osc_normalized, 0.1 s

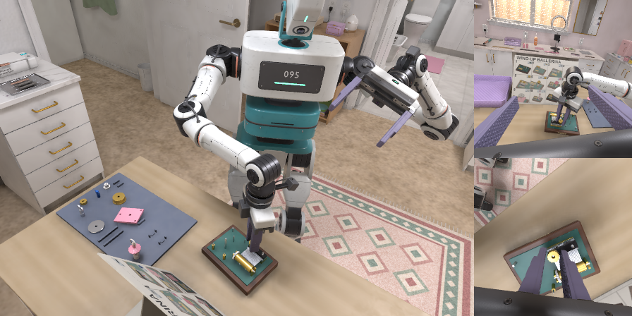R 576 -85 867, 1 0 -100, 96 27 0, 25. L 450 132 1192, 72 -63 -30, -56 -78 29, 128. Base. Camera 1086 -131 1562, -78 -2 -62, -7 100 6

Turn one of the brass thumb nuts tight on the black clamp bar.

[0.001, 0.003, 0.000, 0.000, 0.000, 0.000, 0.99, 0.000, 0.000, 0.000, 0.000, 0.000, 0.000, -1.00, 0.000, 0.000, 0.000]
